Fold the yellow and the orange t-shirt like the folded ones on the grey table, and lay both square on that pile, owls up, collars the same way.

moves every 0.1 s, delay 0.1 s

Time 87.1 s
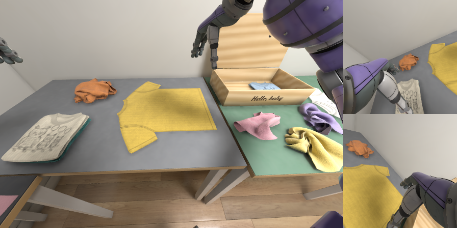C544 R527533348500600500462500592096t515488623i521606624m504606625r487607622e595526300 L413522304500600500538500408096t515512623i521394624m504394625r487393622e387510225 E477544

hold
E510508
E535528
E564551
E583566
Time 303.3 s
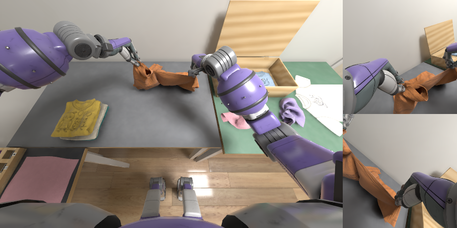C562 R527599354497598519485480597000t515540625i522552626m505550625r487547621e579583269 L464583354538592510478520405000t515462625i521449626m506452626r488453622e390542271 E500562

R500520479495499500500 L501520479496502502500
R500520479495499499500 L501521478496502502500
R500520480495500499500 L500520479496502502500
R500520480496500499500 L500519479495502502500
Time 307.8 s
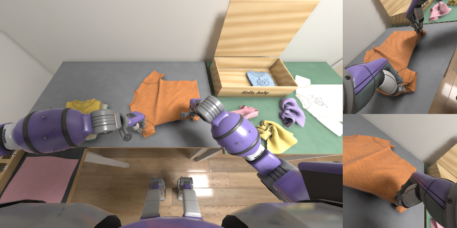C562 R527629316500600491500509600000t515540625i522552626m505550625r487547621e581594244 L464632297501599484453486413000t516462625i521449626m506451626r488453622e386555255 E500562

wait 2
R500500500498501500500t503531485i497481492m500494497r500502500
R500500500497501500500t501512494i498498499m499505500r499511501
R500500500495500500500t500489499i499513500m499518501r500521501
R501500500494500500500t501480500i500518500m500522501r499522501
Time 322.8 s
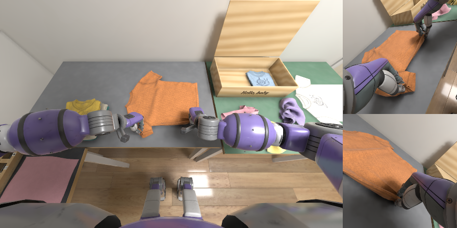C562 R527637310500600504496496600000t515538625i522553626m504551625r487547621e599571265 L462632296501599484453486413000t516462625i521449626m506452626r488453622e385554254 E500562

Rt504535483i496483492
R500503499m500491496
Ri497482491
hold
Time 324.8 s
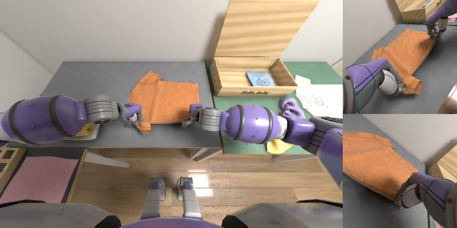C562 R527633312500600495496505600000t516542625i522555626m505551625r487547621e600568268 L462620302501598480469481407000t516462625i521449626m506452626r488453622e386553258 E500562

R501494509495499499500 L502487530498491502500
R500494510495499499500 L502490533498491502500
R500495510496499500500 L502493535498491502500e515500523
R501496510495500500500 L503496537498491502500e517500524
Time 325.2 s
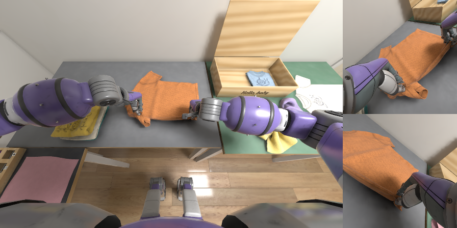C562 R528630315501599488495512599000t516542625i522555626m505551625r487547621e599565271 L463615314501597477481478404000t516462625i521449626m506452626r488453622e391553266 E500562

R501498511495500500500 L503500538498491501500
R501499511495499500500 L503503537498491501500
R501500511496499500500e496494510 L502506536498491501500
R501500510496500500500 L502509534498491501500
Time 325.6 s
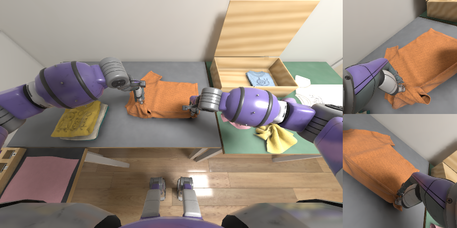C562 R528629319501598482494518598000t516542625i522555626m505551625r487547621e598564274 L464614329502597474494474404000t516462625i521449626m506452626r488453622e399554276 E500562

R501502509495500500500 L501512531498491501500
R500503508495500500500 L501514528498492501500
R500503507496499500500 L501516524498492501500
R500504506496499500500 L501517520498492501500
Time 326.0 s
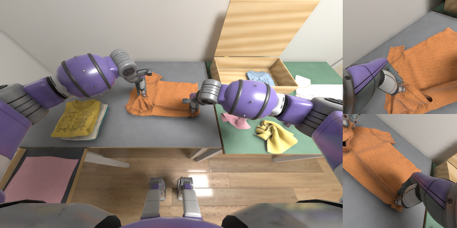C562 R528629323501597475494525597000t516542625i522555626m505551625r487547621e596562277 L465619342505595471506470405000t516462625i521449626m506452626r488453622e408557283 E500562

R501504505497500499500 L501517516499493501500
R500505504497500499500 L501518512499494501500
R500504502497500500500 L500517509499494501500e513503506
R500504502497500500500 L500515506499494501500
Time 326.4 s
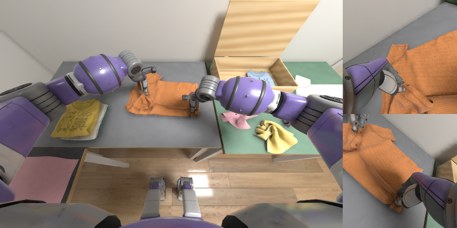C562 R528631325502595470494530595000t516542625i522555626m505551625r487547621e594562279 L465626349507595468516468407000t516462625i521449626m506452626r488453622e415560286 E500562

R501504502497500500500 L500514504499494500500
R500504501 L500513502499496500500
R500502500499499500500 L500507501
L500502500500499500500
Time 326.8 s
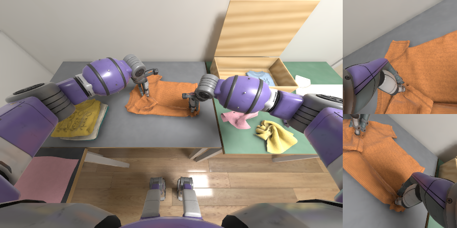C562 R528633325502594467494533594000t516542625i522555626m505551625r487547621e593562280 L465632351509594467523466409000t516462625i521449626m506452626r488453622e419561288 E500562

R500500500
hold
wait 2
L501501500
hold
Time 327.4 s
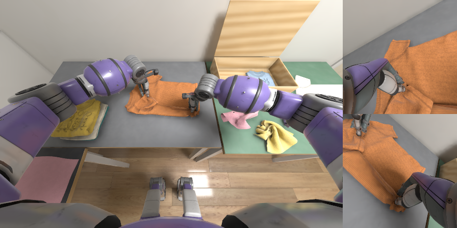C562 R528633325502594466493534594000t516542625i522555626m505551625r487547621e593562280 L465632351509594467524466409000t516462625i521449626m506452626r488453622e419562288 E500562

hold
L500500499
hold
hold
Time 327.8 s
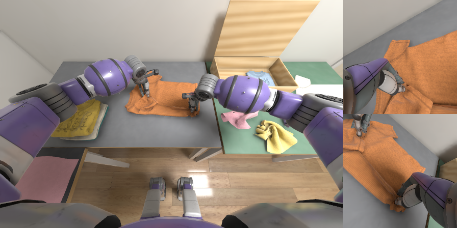C562 R528633325502594466493534594000t516542625i522555626m505551625r487547621e593562280 L466632351509594467524466409000t516462625i521449626m506452626r488453622e420562288 E500562

hold
R501500501 L500500502500497500500
R501500503 L501500504500494500500
R501500504 L502500506500492500500
R501500504 L502500507500491500500
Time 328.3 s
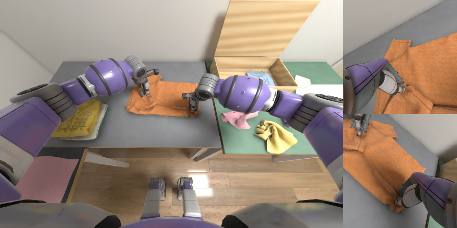C562 R529633326502594466493534594000t516542625i522555626m505551625r487547621e593562280 L466633352510594468528466410000t516462625i521449626m506452626r488453622e420562288 E500562

R501500504 L502500506500491500500
R501500504 L501501505500492500500
hold
L501500501
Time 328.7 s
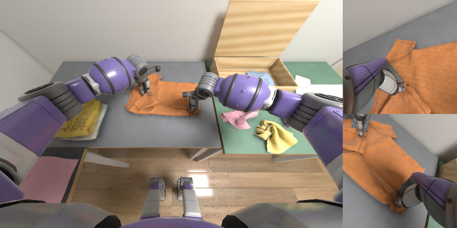C562 R529633328502594466493534594000t516542625i522555626m505551625r487547621e592562281 L467633354515594469539466415000t516461625i521449626m506452626r488453622e424563289 E500562

hold
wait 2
R500500500501500500500t503528486i498483492m500494496r500502501 L500500500501500501500t503469485i498519491m499509494r499497500
R500500500503500500500t501510495i498496497m499505499r499511501 L500500500503500502500t501488494i500501499m498496499r500493500
R500500500505500500500t499487500i498513500m499517501r499521501 L500500500505501502500t499510499i500485500m499484499r499476502
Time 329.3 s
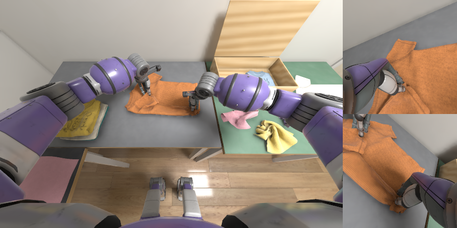C562 R529633328502594467493533594000t516542624i524554626m505551625r487548622e592562281 L467633355514594470539466414000t516461625i521449626m506452626r488453622e424563289 E500562

R500499500506500500500t499478501i497515500m500514500r500521500 L500500500506501502500t499518500i499481500m499479501r499477500
R500499500507500501500t500476501i498517500m500514501r501513499 L501499500506501502500t499521501i499483499m499485499r500484499
R500500500507500501500t500488500i499508500m500508500r501507499 L501499500506501503500t500511500i500490499m499490499
R500500499507501501500t500497500 L500499500507502504500t500503500i500497500
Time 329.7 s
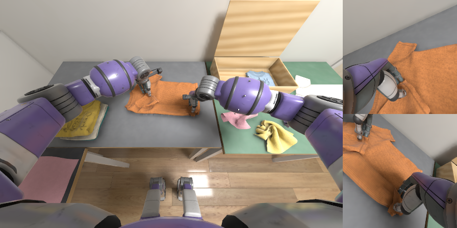C562 R529633328502597475493525596030t515524625i521570626m504568625r487570622e594563279 L467633355511597477539474412029t515476624i521431626m504432626r487429622e422563288 E500562

R500499500508501500500 L500500500507502503500
R500499500507500500500t500501500 L500499500507501502500
R500499500507500500500 L501499500506501502500m500500501
R500500500506500501500 L501500500505501502500
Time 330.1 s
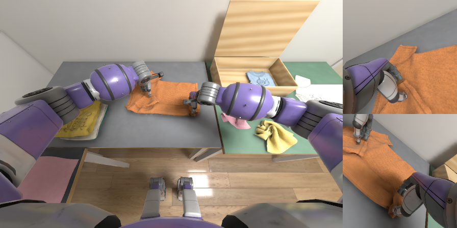C562 R529632328501599485493515599037t515521625i521573626m504573625r487573622e596564276 L467632355506599486538485409037t515479624i521428626m504427625r487427622e420564287 E500562

R501500500504500501500 L500500500504501502500
R500496500504500500500 L500498501504503502500
R500491501505501500500 L501496503504505502500e497495502
R500487501506503500500 L501492504504506502500
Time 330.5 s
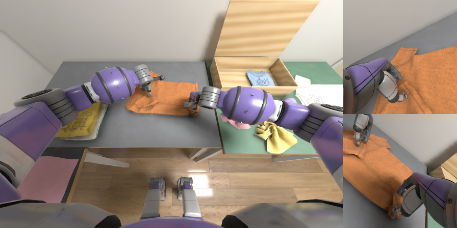C562 R529632329500600492493508599036t515521624i521573626m504573625r487573622e597565274 L467632356503600493536492407036t515479624i521428626m504427626r487427622e420565286 E500562

R500484502506503501500e504496500 L502487505504507501500
R501482503504503500500e503493502 L503484503504509501500
R502481505502503500500e502492504 L504482502503509501500
R502482505 L503481501502508500500
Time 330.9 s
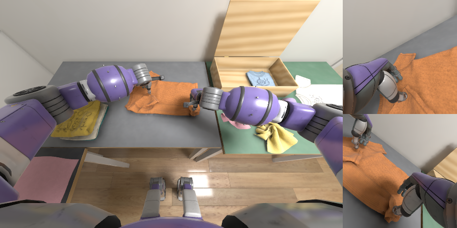C562 R529626330500600500497500600036t515521624i521573626m504573625r487573622e598563274 L468627357500600498527498404036t515479624i521428626m504427626r487427622e417562286 E500562

R503486504500502500500 L503484500500507500500
R502491503 L502488500
R500497501
hold
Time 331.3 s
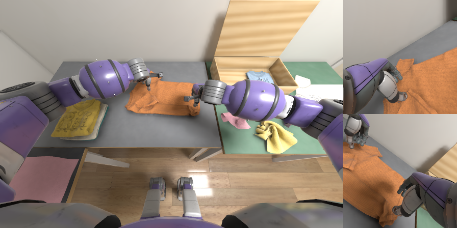C562 R530620332500600501500499600036t515521624i521573626m504573625r487573622e599561275 L469621358500600500517500402036t515479624i521428626m504427626r487427622e415559287 E500562

hold
R496500494499502500500
R492500488498504500500
R488501483497506500500
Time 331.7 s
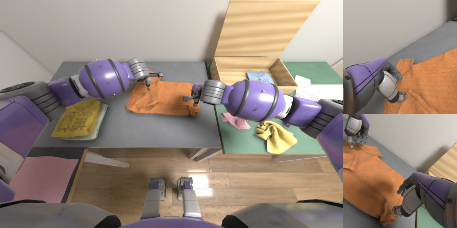C562 R529619330500600499502501600036t515521624i521573626m504573625r487573622e599561275 L469621358500600500517500402036t515479624i521428626m504427626r487427622e414559287 E500562

R487502481497507500500
R486503479497508500500
R486504479496509500500
R487505480496510501500
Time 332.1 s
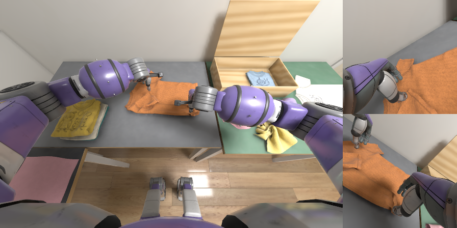C562 R524620322499600495512505599036t515521624i521573626m504573625r487573622e594565276 L469621358500600500518500402036t515479624i521428626m504427626r487427622e415559287 E500562

R489506482496510501500e487510502
R492509483496510501500e488510501
R494512486497509500500
R495517488497508500500
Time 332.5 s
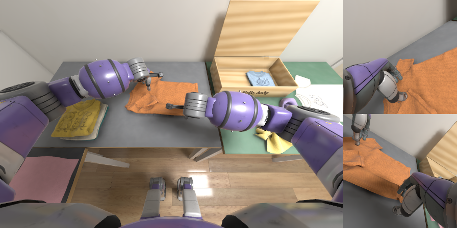C562 R520623314497599490526510596036t515521624i521573626m504573625r487573622e589570277 L469621358500600500517500402036t515479624i521428626m504427626r487427622e415559286 E500562

R496519491498507501500
R498520493498506501500
R500517496498505500500
R503511502499503500500
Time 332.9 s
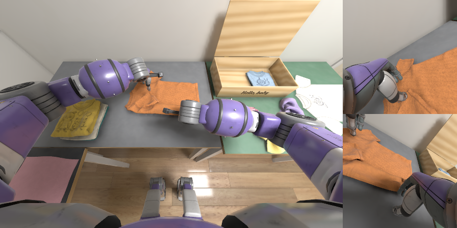C562 R518631311495599487535514593036t515521624i521573626m504573625r487573622e585575274 L469621358500600500518500402036t515479624i521428626m504427626r487427622e414559287 E500562

R505504508
R508502512
R510501515
R512502517e506491504
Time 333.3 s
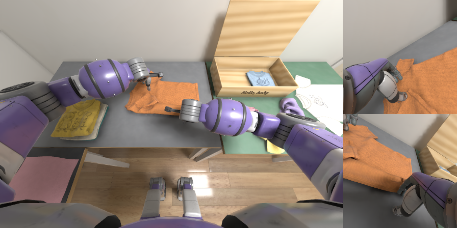C562 R520633314495599487537514592036t515521624i521573626m504573625r487573622e586575274 L469621358500600500518500402036t515479624i521428626m504427626r487427622e414559287 E500562

R513501519
R515501520
R516501522
R517501523
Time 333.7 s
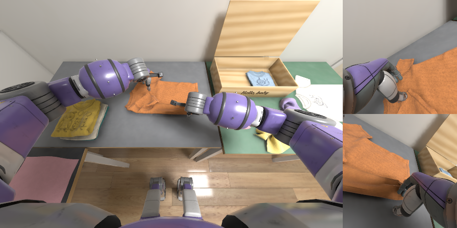C562 R526634322495599487537514592036t515521624i521573626m504573625r487573622e588572275 L469621358500600500518500402036t515479624i521428626m504427626r487427622e415559287 E500562

R517501524
R516500525
R514499525501498499500
R511496524503494499500
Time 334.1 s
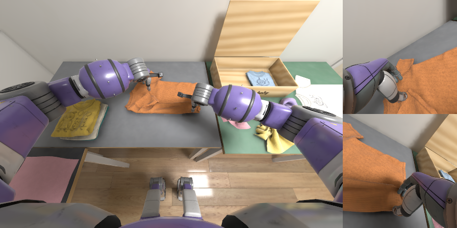C562 R533634332495599487537514592036t515521624i521572626m504573625r487573622e590570276 L469621358500600500518500402036t515479624i521428626m504427626r487427622e415559287 E500562

R509492524504491499500e505489506
R505490519505490499500
R503489513504489499500
R501489508504489499500
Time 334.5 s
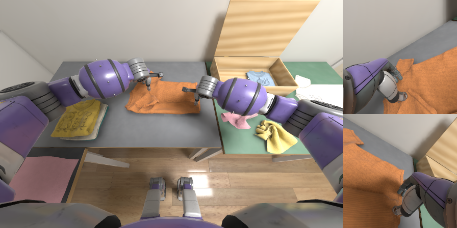C562 R536631341498600492525508596036t515521624i521572626m504573625r487573622e592566278 L469621357500600500518500402036t515479624i521428626m504427626r487427622e415559286 E500562

R500489505504490500500
R500490504503491500500
R501490503503492500500
R500490502503492500500
